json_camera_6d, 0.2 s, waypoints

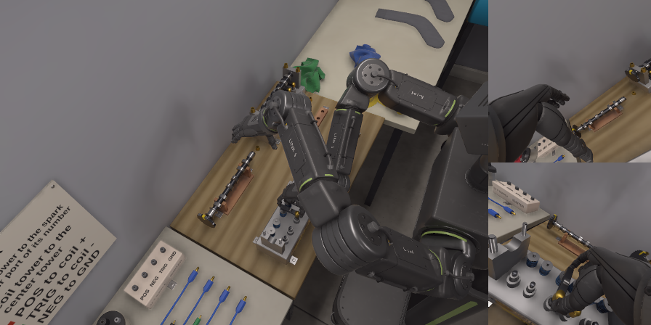R 142 144 1086, -2 69 73, -85 -39 35, 40, tips 13 3 105, 13 73 105, 6 38 53, -8 35 47, -18 35 43. L 33 -58 918, 10 55 83, 88 33 -33, 81, tips 13 10 103, 18 -89 104, 3 -90 105, -11 -90 102, -24 -88 86. Base. Camera 1108, -10 -55 -83
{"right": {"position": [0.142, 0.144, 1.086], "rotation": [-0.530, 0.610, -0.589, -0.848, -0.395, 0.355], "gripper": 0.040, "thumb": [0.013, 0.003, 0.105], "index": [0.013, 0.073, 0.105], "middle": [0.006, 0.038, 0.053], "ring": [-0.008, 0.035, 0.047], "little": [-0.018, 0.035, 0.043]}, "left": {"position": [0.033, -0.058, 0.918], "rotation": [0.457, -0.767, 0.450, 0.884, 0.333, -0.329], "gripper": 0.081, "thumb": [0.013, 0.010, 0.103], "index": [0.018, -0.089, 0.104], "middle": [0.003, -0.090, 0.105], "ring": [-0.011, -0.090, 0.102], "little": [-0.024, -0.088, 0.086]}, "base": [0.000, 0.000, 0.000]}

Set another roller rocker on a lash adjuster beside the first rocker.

{"right": {"position": [0.142, 0.148, 1.092], "rotation": [-0.524, 0.612, -0.592, -0.852, -0.389, 0.351], "gripper": 0.024, "thumb": [0.013, 0.023, 0.104], "index": [0.014, 0.055, 0.104], "middle": [0.006, 0.038, 0.052], "ring": [-0.008, 0.035, 0.048], "little": [-0.018, 0.035, 0.043]}, "left": {"position": [0.033, -0.058, 0.918], "rotation": [0.457, -0.767, 0.451, 0.884, 0.334, -0.328], "gripper": 0.081, "thumb": [0.013, 0.010, 0.103], "index": [0.018, -0.089, 0.104], "middle": [0.003, -0.090, 0.105], "ring": [-0.011, -0.090, 0.102], "little": [-0.024, -0.088, 0.086]}, "base": [0.000, 0.000, 0.000]}
